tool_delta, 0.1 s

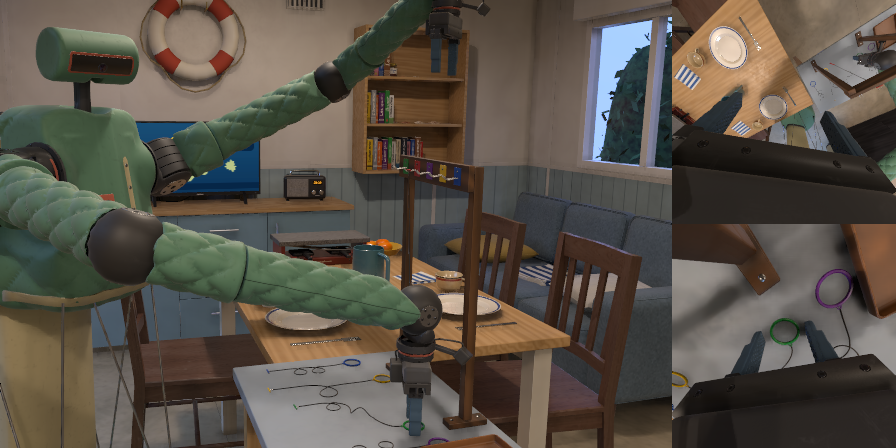R 148 549 1124, 0 100 0, -4 0 -100, 57. L 253 -105 1586, 0 100 0, -46 0 -89, 110. Camera 1322, 0 17 99, 100 -1 0

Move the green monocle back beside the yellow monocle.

R500500500500500500480 L500500500500500500500
